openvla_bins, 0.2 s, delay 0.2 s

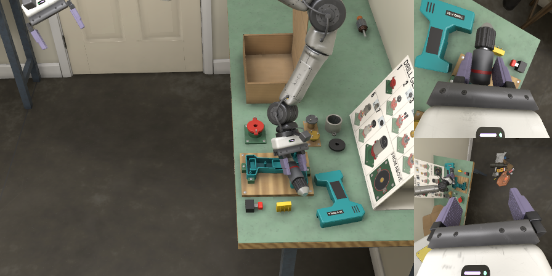R -356 -254 1465, 47 85 24, -87 50 -5, 94. L 264 93 1794, 21 98 2, -96 21 -19, 42. Base. Camera 1453, -3 -71 -71

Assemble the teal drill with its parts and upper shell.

128 128 128 128 128 128 255 133 122 137 128 141 139 86 128 128 128
